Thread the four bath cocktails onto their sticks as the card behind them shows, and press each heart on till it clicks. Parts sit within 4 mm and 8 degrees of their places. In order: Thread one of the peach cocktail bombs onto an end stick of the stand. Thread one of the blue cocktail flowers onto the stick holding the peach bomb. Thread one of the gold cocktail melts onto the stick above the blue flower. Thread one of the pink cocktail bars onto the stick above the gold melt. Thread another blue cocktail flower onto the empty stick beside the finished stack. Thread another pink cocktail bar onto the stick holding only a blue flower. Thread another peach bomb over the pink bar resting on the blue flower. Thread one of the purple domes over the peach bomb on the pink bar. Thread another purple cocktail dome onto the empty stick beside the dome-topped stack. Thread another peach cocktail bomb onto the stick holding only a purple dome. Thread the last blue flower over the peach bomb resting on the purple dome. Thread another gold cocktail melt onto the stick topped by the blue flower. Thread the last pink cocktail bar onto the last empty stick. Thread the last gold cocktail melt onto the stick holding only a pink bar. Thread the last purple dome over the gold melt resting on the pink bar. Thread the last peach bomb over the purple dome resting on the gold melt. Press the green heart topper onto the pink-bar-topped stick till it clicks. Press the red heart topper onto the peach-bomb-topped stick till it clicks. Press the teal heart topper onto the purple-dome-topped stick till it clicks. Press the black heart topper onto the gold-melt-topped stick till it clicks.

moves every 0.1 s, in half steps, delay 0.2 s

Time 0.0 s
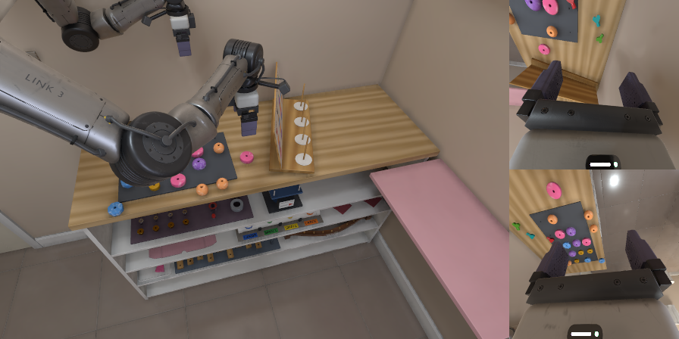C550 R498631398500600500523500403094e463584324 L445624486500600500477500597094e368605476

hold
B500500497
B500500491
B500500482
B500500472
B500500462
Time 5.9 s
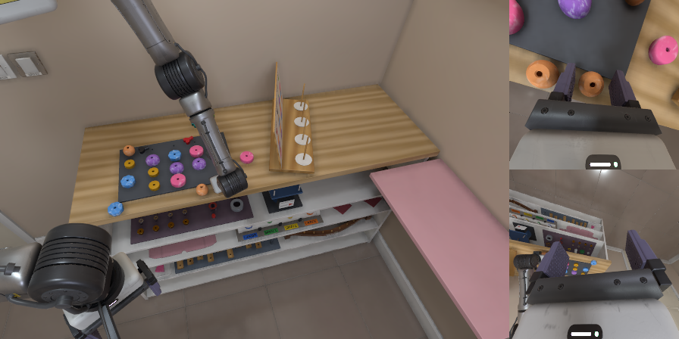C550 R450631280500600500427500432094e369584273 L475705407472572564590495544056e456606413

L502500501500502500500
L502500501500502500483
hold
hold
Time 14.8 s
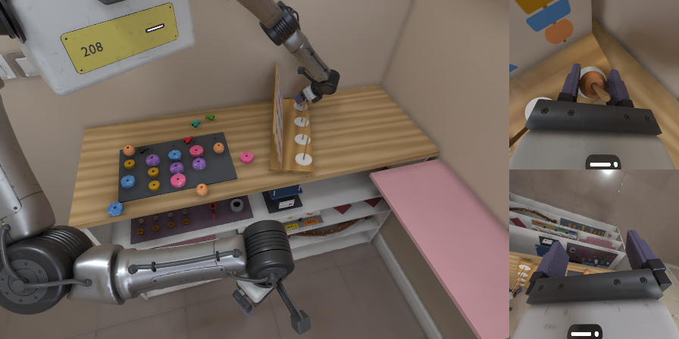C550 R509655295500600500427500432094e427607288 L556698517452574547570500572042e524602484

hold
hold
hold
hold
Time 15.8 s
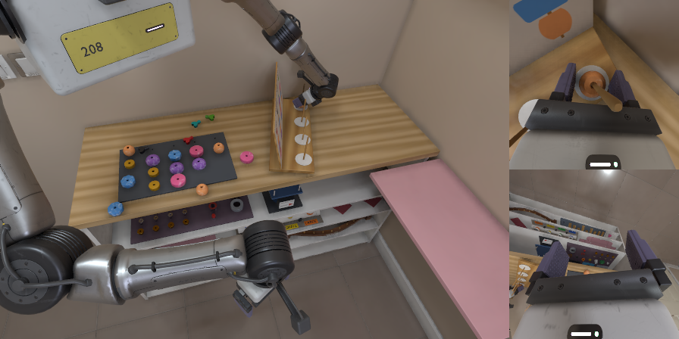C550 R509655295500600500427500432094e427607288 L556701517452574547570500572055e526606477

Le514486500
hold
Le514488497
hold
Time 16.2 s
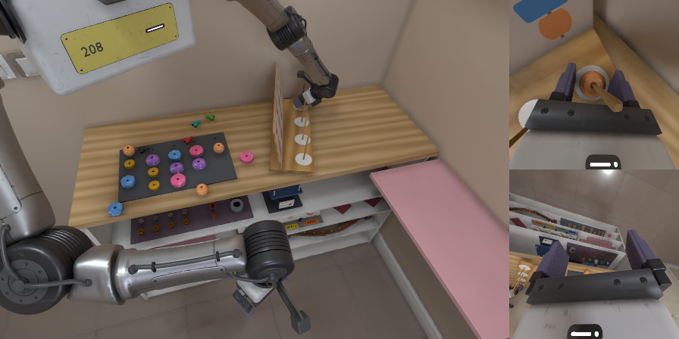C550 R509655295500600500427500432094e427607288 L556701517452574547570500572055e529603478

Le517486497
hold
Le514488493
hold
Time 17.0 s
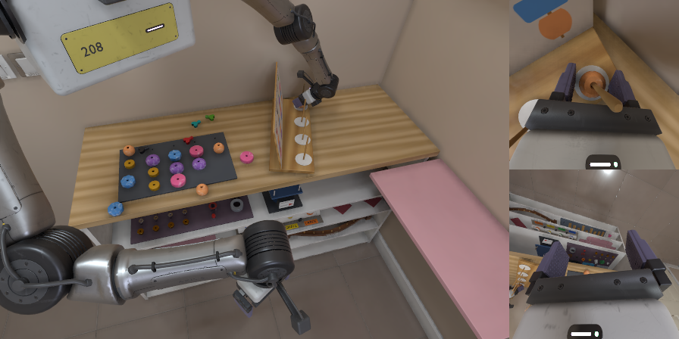C550 R509655295500600500427500432094e427607288 L556701517452574547570500572055e535600477

hold
L510474490
L517444482
L515414481
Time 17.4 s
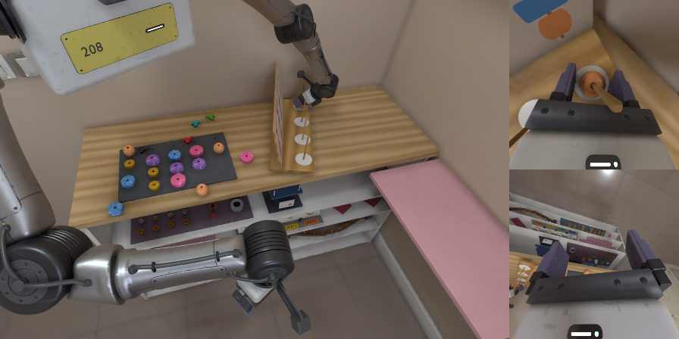C550 R509655295500600500427500432094e427607288 L556700517452574547570500572055e535600477

L500402478
L481390478
L465384476500500500508
L443392466
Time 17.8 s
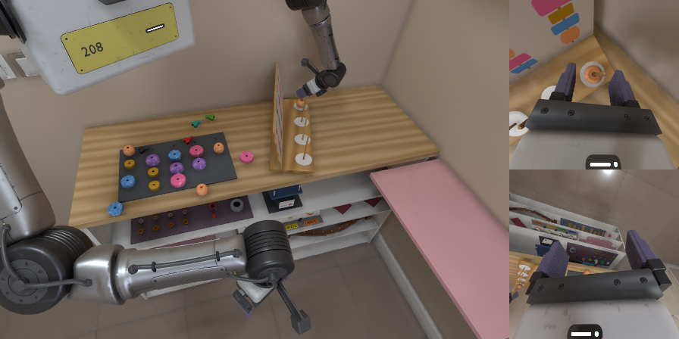C550 R509655295500600500427500432094e427607288 L558682512453574547570499571055e542579487

L421408456
L404424449
L398430447
L393448444
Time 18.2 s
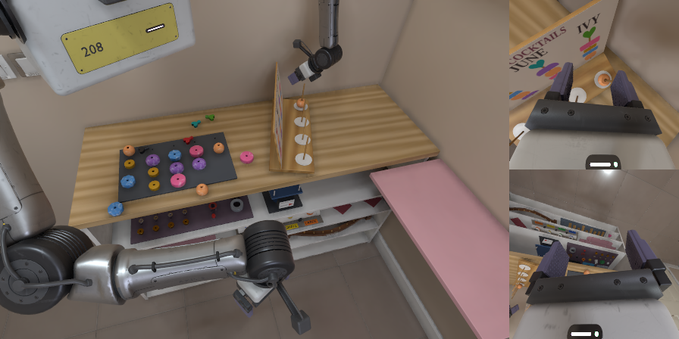C550 R509655295500600500427500432094e427607288 L545661504453575548571499571063e549550490

L389472439
L381492436
L381504436
L388520438
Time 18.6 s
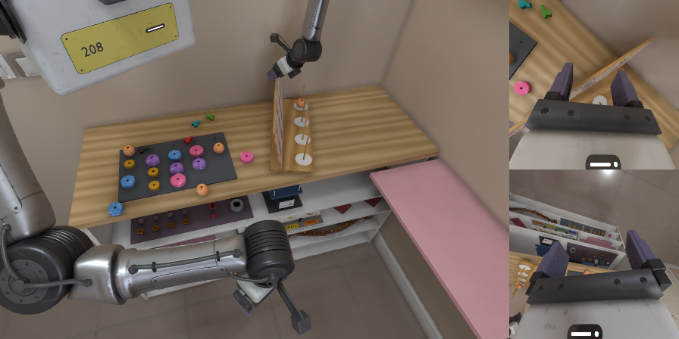C550 R509655295500600500427500432094e427607288 L522652492453575547570499571063e552538487

L391534440
L391544440
L390546442
L392546441
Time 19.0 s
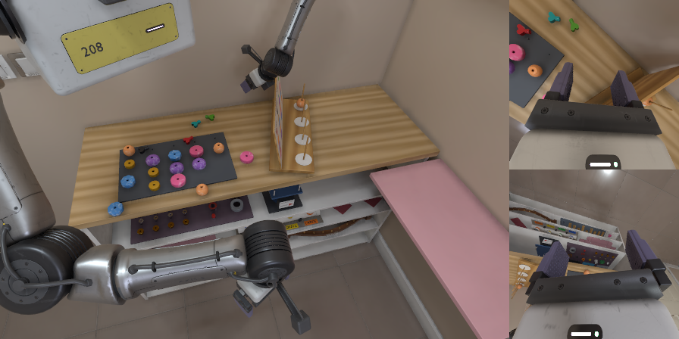C550 R509655295500600500427500432094e427607288 L498657479453575547570499571063e548551491

L392546441499500502500
L392546441
L392546441
L392546441
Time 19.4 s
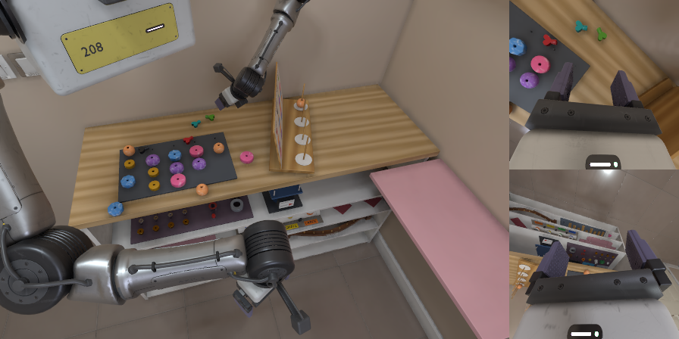C550 R509655295500600500427500432094e427607288 L475667467452574547570500571063e536576494

L392546441e418602471
L394546442
L395546441
L396546443
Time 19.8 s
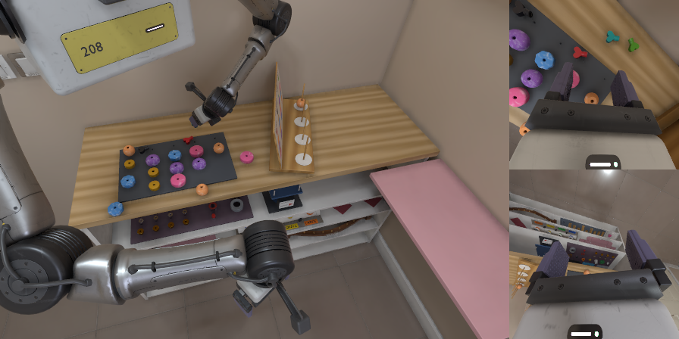C550 R509655295500600500427500432094e427607288 L452677454452574547570500571063e519599490

L402544448
L424542458
L449540472
L476528486
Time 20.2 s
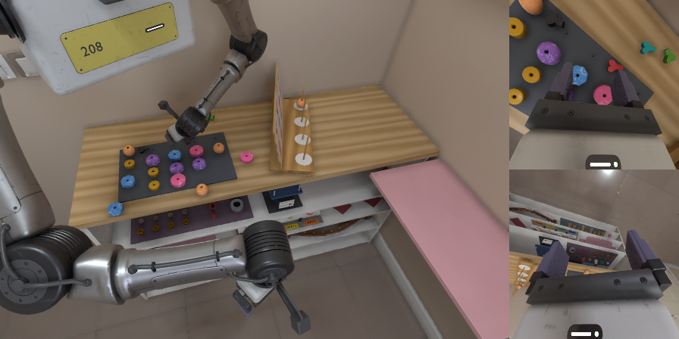C550 R509655295500600500427500432094e427607288 L431687442452574547570500571063e500616481

hold
L500500500
hold
L500500500
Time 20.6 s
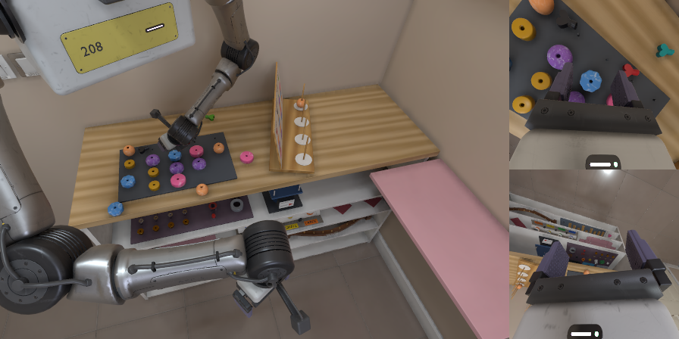C550 R509655295500600500427500432094e427607288 L426692440452574547570500571063e493621476

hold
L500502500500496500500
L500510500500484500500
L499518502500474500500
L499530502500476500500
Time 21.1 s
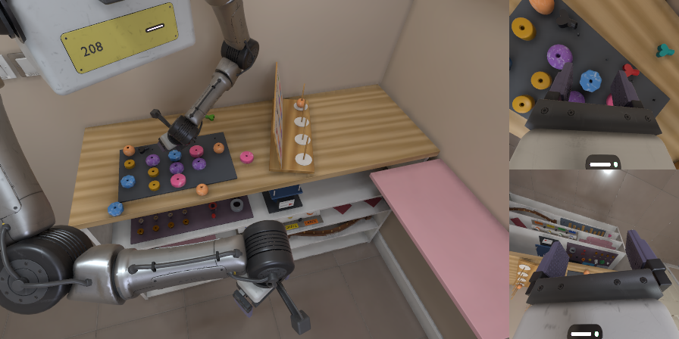C550 R509655295500600500427500432094e427607288 L426692440452574546569500572063e493621477

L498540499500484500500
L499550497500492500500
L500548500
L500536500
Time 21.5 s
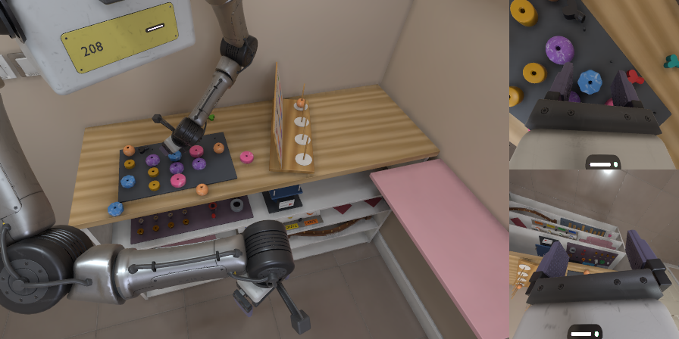C550 R509655295500600500427500432094e427607288 L426698440445574538557500582063e491620478

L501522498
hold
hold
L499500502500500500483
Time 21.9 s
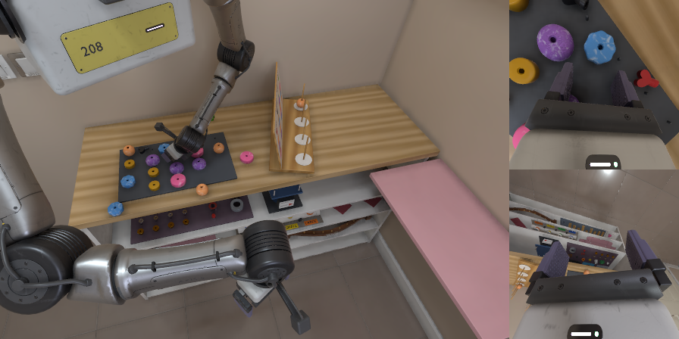C550 R509655295500600500427500432094e427607288 L426706440445574538556500583063e489622475

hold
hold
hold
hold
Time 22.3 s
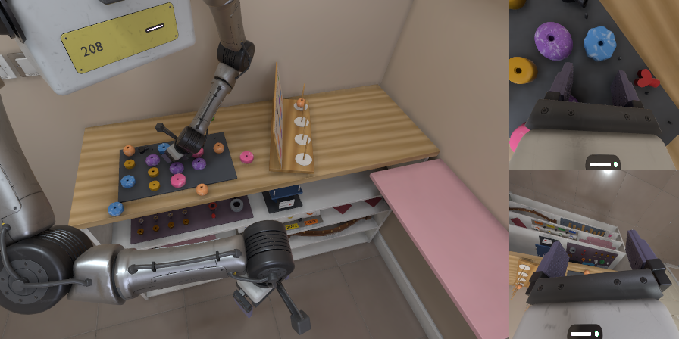C550 R509655295500600500427500432094e427607288 L426706440445574538556500583063e489622475

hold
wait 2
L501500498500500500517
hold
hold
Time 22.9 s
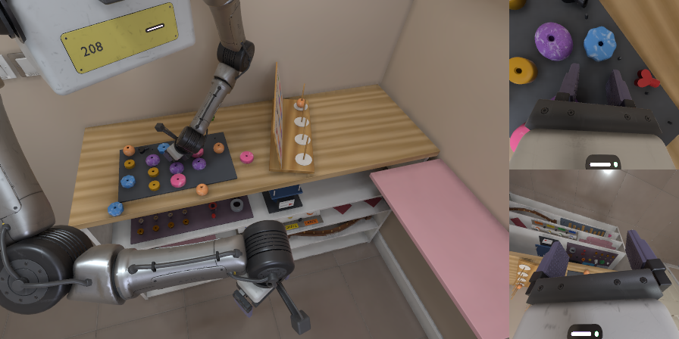C550 R509655295500600500427500432094e427607288 L426706440445574538556500583046e489622475

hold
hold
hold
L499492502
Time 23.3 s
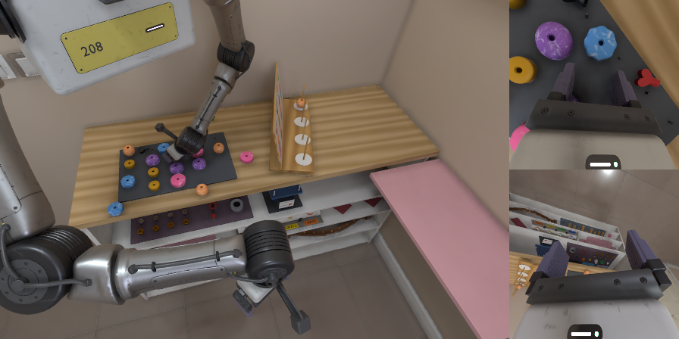C550 R509655295500600500427500432094e427607288 L426706440445574538556500583062e489622475

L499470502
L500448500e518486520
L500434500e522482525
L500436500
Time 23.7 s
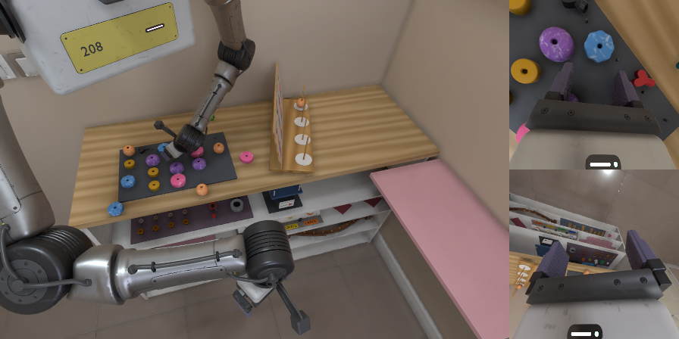C550 R509655295500600500427500432094e427607288 L426702440445574538556500583063e490621476

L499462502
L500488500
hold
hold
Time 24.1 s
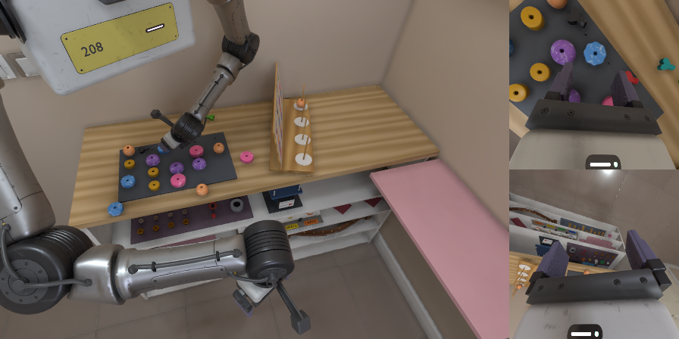C550 R509655295500600500427500432094e427607288 L426692440445574538556500583063e493618481

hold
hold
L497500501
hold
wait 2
